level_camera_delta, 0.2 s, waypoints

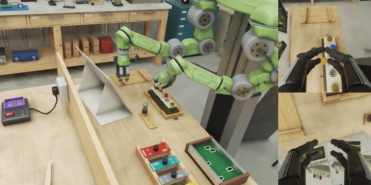R -39 711 1244, 0 100 0, 28 0 -96, 33, tips 18 -24 146, 18 24 147, -18 24 147, -18 -24 147. L 173 706 1182, -21 79 57, 94 1 34, 0, tips 18 7 146, 18 -7 146, -18 -17 147, -18 16 147. Base. Camera 837, 4 54 84, 100 -8 0

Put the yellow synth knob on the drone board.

R500500500500500500499t500500500i500500501m500500500r500501500 L520514543501514499500t500498500i500503499m500504499r500496499 B500500500
